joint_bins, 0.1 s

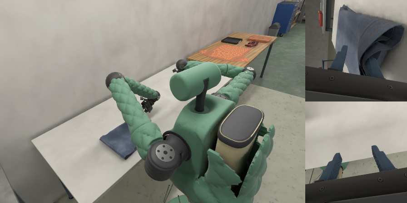R joints 116 93 -107 131 -85 98 -143, 500 -518 189, 0 0 -100, 0 -100 0, 67. L joints 108 -16 -129 86 113 -114 88, 624 -145 69, 0 90 -43, 0 -43 -90, 38. Torso joints 589. Base. Camera -236 599 955, 57 -60 -56, -74 -67 -5

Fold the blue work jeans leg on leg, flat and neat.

128 128 128 128 128 128 128 155 128 128 128 127 127 128 126 89 128 128 128 128
